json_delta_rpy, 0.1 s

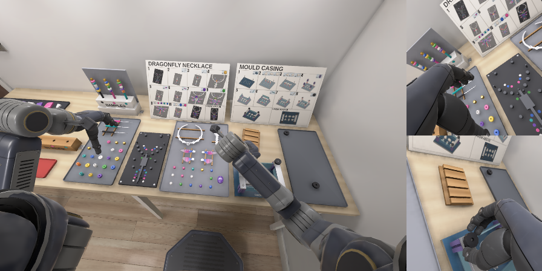R 442 -120 85, 0 1 -100, 66 -75 0, 26, tips 14 26 124, 24 67 125, 7 68 125, -10 41 57, -22 41 51. L 404 369 229, 0 0 -100, -100 0 0, 96, tips 15 12 123, 21 -106 124, 4 -106 125, -13 -107 122, -28 -104 102. Base. Camera 107 8 664, 60 5 -80, 9 -100 0

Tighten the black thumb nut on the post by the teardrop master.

{"right": {"position": {"x": 0.1, "y": 0.6, "z": -0.1}, "rotation": {"roll": 0.0, "pitch": -0.1, "yaw": 11.4}, "grip": 0.29, "ring": {"ring_x": 0.0, "ring_y": -0.1, "ring_z": 3.5}}}
